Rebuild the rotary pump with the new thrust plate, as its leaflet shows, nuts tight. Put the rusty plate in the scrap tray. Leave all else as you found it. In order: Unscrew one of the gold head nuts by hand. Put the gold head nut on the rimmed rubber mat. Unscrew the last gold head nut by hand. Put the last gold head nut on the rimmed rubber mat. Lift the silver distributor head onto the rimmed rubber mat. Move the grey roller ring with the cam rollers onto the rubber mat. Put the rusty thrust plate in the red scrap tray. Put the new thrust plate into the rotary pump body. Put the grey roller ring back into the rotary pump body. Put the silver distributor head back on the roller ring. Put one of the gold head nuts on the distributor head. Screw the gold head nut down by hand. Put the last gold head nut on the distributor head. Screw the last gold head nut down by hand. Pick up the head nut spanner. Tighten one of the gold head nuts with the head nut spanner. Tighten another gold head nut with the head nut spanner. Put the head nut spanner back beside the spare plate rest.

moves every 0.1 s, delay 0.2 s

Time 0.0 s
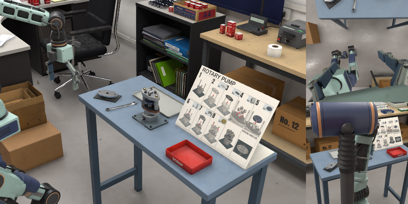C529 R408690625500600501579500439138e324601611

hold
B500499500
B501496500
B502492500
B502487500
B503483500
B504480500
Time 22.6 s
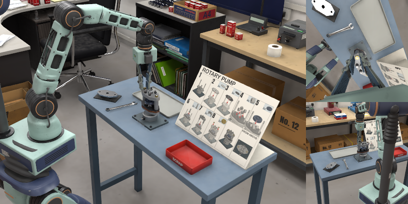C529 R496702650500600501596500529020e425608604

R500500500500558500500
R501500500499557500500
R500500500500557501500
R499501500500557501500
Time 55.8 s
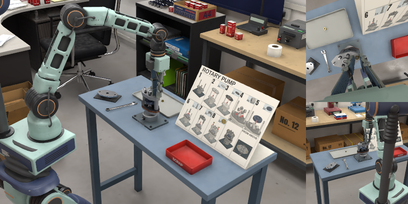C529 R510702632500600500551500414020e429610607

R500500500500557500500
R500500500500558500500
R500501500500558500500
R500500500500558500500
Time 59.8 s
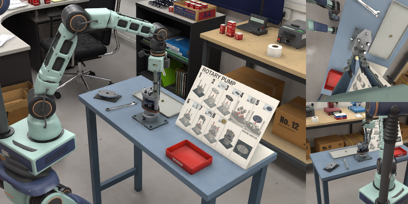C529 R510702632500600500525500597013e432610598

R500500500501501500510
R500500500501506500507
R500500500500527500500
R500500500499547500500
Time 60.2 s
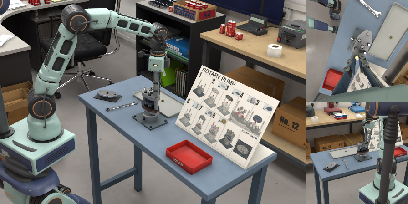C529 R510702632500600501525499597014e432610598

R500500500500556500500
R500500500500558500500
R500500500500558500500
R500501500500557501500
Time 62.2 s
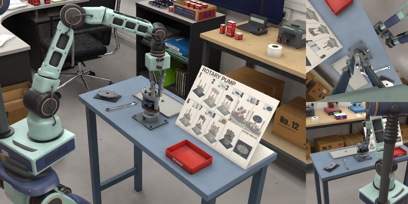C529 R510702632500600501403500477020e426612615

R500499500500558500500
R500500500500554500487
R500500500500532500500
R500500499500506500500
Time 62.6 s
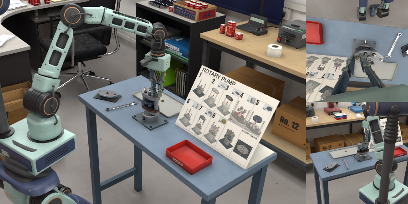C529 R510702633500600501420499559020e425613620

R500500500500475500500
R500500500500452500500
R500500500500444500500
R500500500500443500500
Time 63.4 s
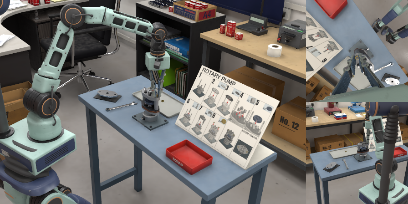C529 R510702633500600500405500468013e426612616

R500500500500442500500
R500500500501442500500
R500500500501442500500
R501500500500442500500
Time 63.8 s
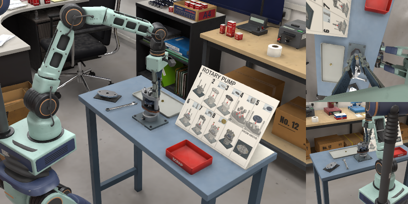C529 R510702632500600500464500407013e427611611

R501500500500443500500
R501500500500443500500
R501500500501443500500
R500500500501442500500
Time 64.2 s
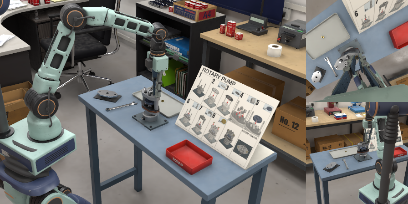C529 R510702632500600500549500413013e429610607

R500500500501442499500
R500500500500443499500
R501500500500443500500
R501500500500442500500
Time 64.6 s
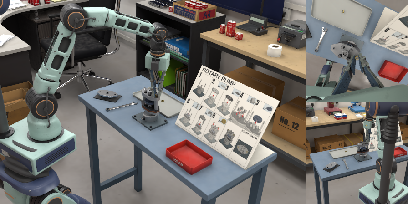C529 R510702632500600501599500483013e430610604

R500500500501442500500
R500500500501443499500
R500500500500442499500
R500500500500446500500
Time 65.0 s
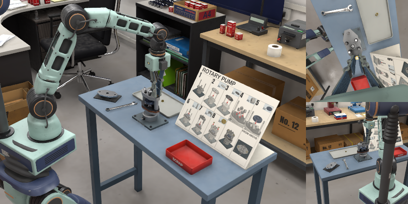C529 R510702632500600501576500565013e431610601

R500500500500467500500
R500500500501489500500
R500500500500498500500
hold
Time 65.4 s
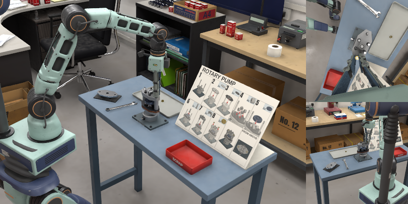C529 R510702632500600501524499597013e432610598

hold
R500500500500501500510
R501500500500506500507
R501500500500526500500
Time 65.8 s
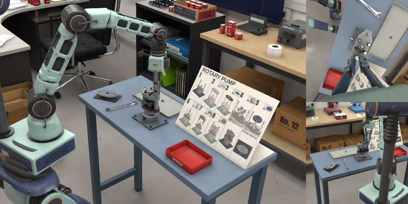C529 R510702632500600501524499597013e432610598

R500500500500547500500
R499500501500556500500
R500500500500558500500
R500500500500558500500
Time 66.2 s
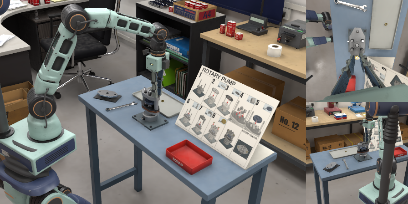C529 R510702632500600501567499574020e432610599

R500500500500558501500
R500500500500558501500
R500500500499557500500
R499500500499558500500
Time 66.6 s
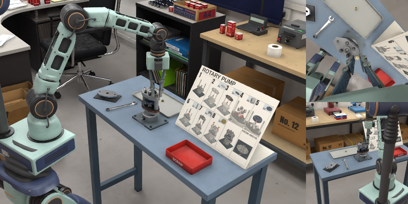C529 R510702632500600501600500496020e430610602

R500500500500557500500e496501511
R500501500500558500500
R500500501500557500500
R500500500500558500500
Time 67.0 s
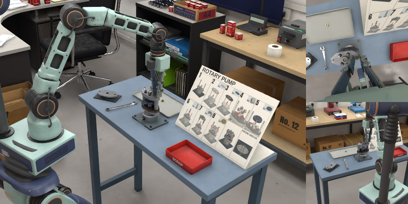C529 R510702632501600501560500420020e429610606

R500500499500558500500
R500500500500557501500
R500500500500557500500
R500500500500558500500
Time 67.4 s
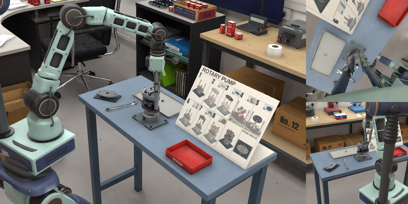C529 R510702632500600501477501403020e428611610

R499500500500557500500
R500500500500557500500
R500500500500557500500
R500500500500558500500
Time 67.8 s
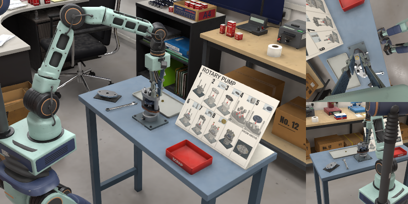C529 R510702632500600501410500456020e427611614

R500500500500558500500
R500500500499558500500
R500500500500553501487
R500501500500532500500
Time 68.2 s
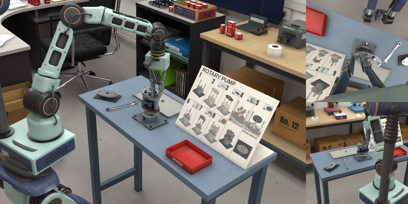C529 R510702633500600501409500541020e425613618

R500500499500506500500
R500500500500476500500
R500500500500453500500
R500500500500444500500
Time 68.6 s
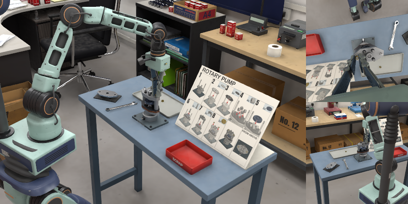C529 R510702633500600501427499568013e425614621

R500500500500442500500
R500500500500442500500
R500500500501443500500
R500500500501442500500
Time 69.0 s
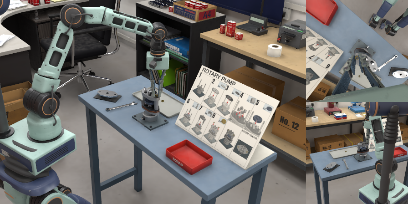C529 R510702633500600500401500490013e426612617

R500500500500443500500
R500500500500443500500
R501500500500442500500
R501500500501442500500
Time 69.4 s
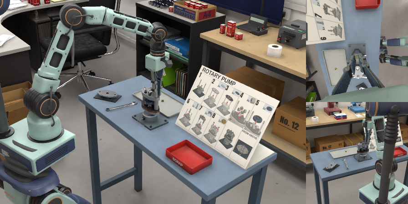C529 R510702632500600500444500417013e427611612

R501500500501442500500
R501500500500442500500
R501500500500443500500
R501500500500442500500
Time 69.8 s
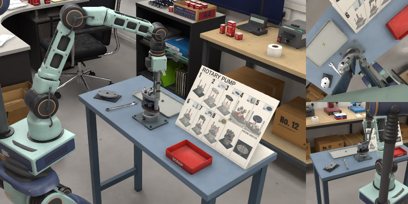C529 R510702632500600501529501404013e428610608

R501500500501442499500
R501500500501442499500
R501500500500442499500
R501500500500442500500
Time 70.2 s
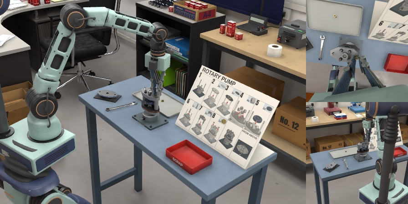C529 R510702632500600501592500461013e430610604

R501500500500443500500
R501500500500443499500
R501500500501442499500
R501500500501442500500
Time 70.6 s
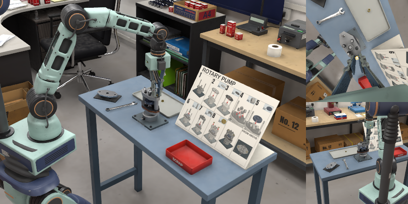C529 R510702632500600501589500546013e431610601

R501500500500447500500
R501500500500467499500
hold
hold
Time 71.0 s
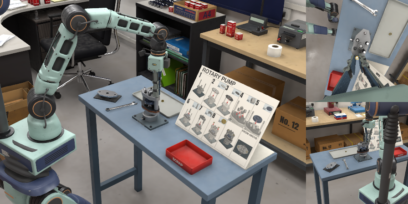C529 R510702632500600500528500596013e432610598

R501500500500500500500
hold
hold
R501500500500502500510
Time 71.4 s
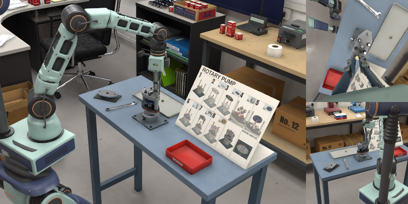C529 R510702632500600501523499597013e432610598

R501500500500507500507
R500500500500527500500
R499500500500547500500
R499500501500556500500
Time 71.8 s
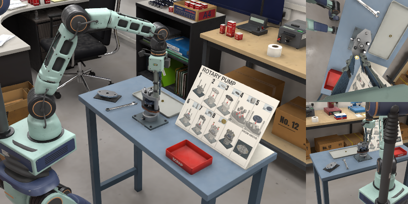C529 R510702632500600501532499595020e432610598

R500500500500558500500
R500500500500558500500
R500500500500558501500
R500501500500558501500
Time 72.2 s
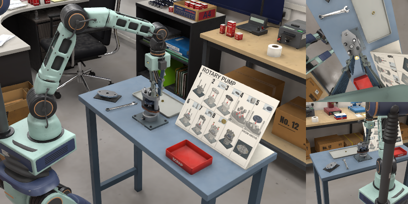C529 R510701632501600501592499539020e431610601

R500501500499557500500
R500500500499557500500
R500500500500558500500e496501511
R500500500500558500500
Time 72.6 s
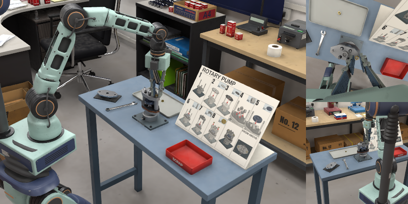C529 R510702632501600501589500454020e430610604

R499500501500557501500
R500500500500557501500
R500500500500558500500
R500500500500558500500
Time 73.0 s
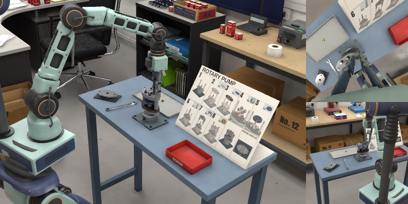C529 R510702633500600501521501402020e428610608

R500500500500557500500
R500500500499558500500
R499500500499558500500
R500500500500557500500
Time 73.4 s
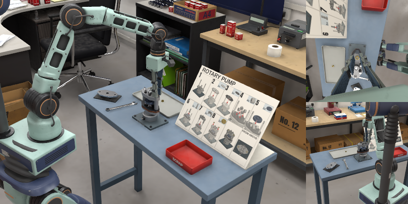C529 R510702633500600501438501422020e427611611

R500500499500557500500
R500500500500558500500
R500500500500558500500
R500500500500558500500
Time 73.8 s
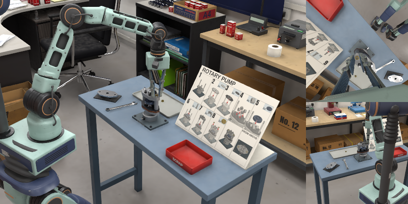C529 R510702632500600500400500498020e426612616

R500500500500554500487
R500500500500532500500
R500500500500506500500
R500500500500477500500
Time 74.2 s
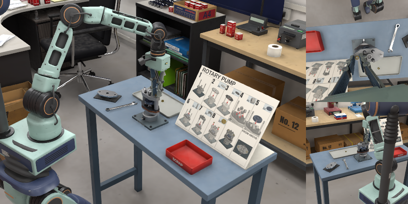C529 R510702633500600501430499571015e425614621

R500500500500454500500
R500500500500445500500
R500500500500444500500
R500500500500445500500
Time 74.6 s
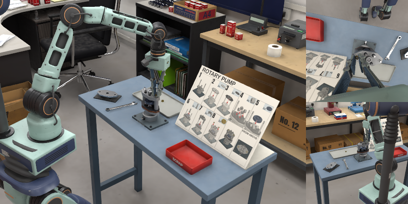C529 R510701633500600501406500535013e425613619

R500500500500444500500
R500500500501445500500
R500500500501445500500
R500500500500445500500
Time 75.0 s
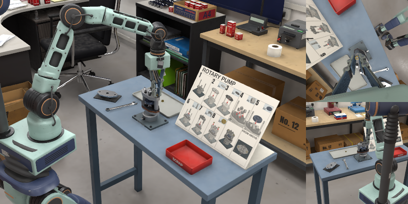C529 R510701633500600500412500452013e426612614

R500500500500444500500
R500499500500444500500
R500499500500444500500
R501499500500445500500
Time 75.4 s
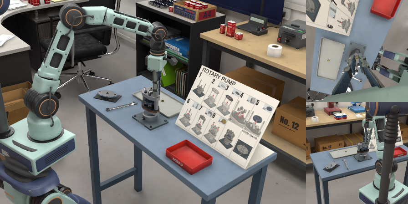C529 R510701632500600500478500402013e427611610

R501499500500444500500
R501499500501444500500
R501499500501445500500
R501499500500445500500
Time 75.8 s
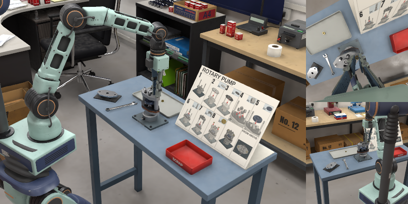C529 R510701632500600500559500419013e429610606

R501499500500444499500
R501499500501444499500
R501499500501445499500
R501499500500445499500
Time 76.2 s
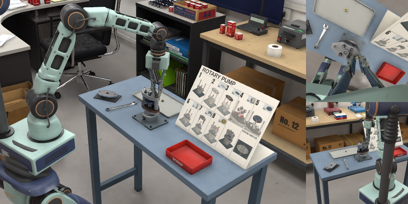C529 R510701632500600501600500490013e430610603

R501499500500445499500
R501499500500444500500
R501499500500443500500
R501499500501444499500
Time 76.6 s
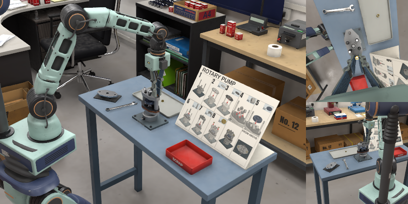C529 R510701632500600501573500568013e431610600

R501498500501449499500
R500497500500468500500
R501498500500489500500
R500499500
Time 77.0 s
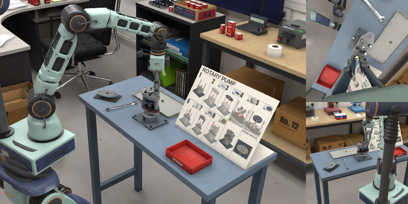C529 R510701632500600501504499600013e432610597

hold
hold
hold
R500496500
R501490502500501500500
